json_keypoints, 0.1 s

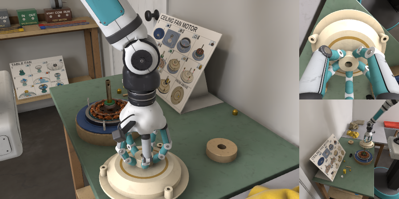R 413 -144 80, 0 0 -100, 27 96 0, 34, tips 0 -25 145, 24 -7 146, 14 20 145, -15 21 146, -26 -8 146. Base. Camera 197 -640 511, 38 80 -46, 90 -43 -1
{"arm": {"points": [413.9, -143.7, 200.2, 406.0, -169.8, 80.2, 420.8, -117.9, 80.1], "thumb": [0.0, -25.1, 145.4], "index": [24.3, -7.4, 146.4], "middle": [13.8, 20.4, 145.4], "ring": [-14.6, 20.5, 146.3], "little": [-25.5, -8.2, 145.9]}, "base": [0.0, 0.0, 0.000]}

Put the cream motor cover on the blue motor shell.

{"arm": {"points": [413.5, -121.9, 227.3, 407.7, -140.0, 107.3, 420.7, -103.2, 107.4], "thumb": [0.0, -11.1, 138.4], "index": [1.4, -0.4, 133.9], "middle": [3.0, 4.1, 135.2], "ring": [-0.6, 2.6, 133.3], "little": [-3.9, -1.6, 134.4]}}
